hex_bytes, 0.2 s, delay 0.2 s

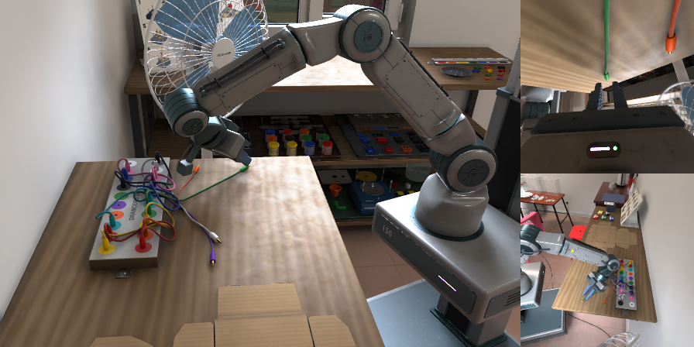R -30 508 946, 44 71 55, -78 0 62, 19. Camera 545, 1 50 87, 100 -2 0

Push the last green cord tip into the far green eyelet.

8478078417EC8007E9D46
